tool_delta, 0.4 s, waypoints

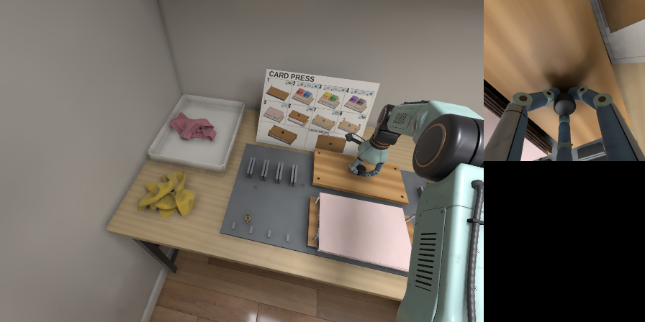R 440 683 486, 0 100 -1, 96 0 27, 16, tips 0 -16 145, 13 8 146, -14 8 146. Base. Camera 738, 0 79 61, 100 0 0

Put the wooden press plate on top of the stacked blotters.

R490497450500500500485t500523487i469482476m529483477 B500500500
